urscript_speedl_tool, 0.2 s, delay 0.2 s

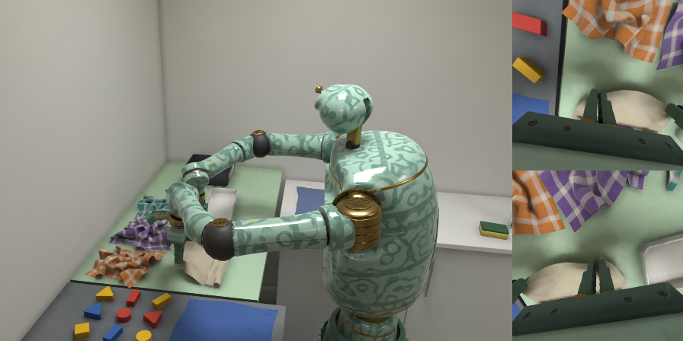R -187 803 1295, -8 100 2, 14 0 99, 8. L -206 799 1146, -9 100 1, 14 0 99, 5. Base. Camera 857, 1 40 91, 100 -3 0

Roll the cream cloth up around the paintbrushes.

speedl(in_tool([-0.053, -0.002, -0.072, 0.00, 0.23, 0.00]), a=5) # right
rq_move(236) # right
speedl(in_tool([-0.051, -0.003, -0.067, -0.01, 0.28, -0.01]), a=5) # left
rq_move(249) # left
set_base([0.000, 0.000, 0.00])
